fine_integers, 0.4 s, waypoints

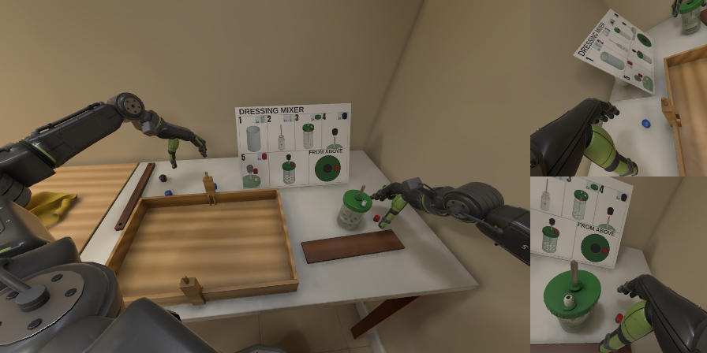R 590 -85 67, -6 34 -94, 96 28 4, 92, tips 15 -8 124, 21 97 127, 4 101 125, -13 101 122, -28 101 104. L 447 517 141, 0 -3 -100, -92 39 -1, 89, tips 15 5 124, 21 -98 126, 4 -99 125, -13 -99 122, -27 -98 106. Base. Head 28 41. Camera 97 42 524, 67 35 -66, 47 -88 0
59006,-8518,6703,-17120,-22960,-3520,9177,1503,-786,12431,2057,9658,12689,380,10124,12548,-1281,10135,12161,-2776,10095,10417,44677,51701,14109,17326,-26012,336,8891,1482,535,12421,2098,-9833,12566,409,-9879,12501,-1259,-9890,12169,-2732,-9759,10581,0,0,0,4887,7127

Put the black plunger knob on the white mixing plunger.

60323,-9635,5257,-17671,-25933,262,9201,1519,-858,12403,2075,10083,12510,376,10165,12542,-1276,10108,12143,-2778,10105,10420,41618,65632,6738,22536,-21767,191,8922,1475,541,12418,2089,-9871,12585,387,-9926,12523,-1251,-9859,12139,-2758,-9949,10542,5,-2,-2,4859,7120
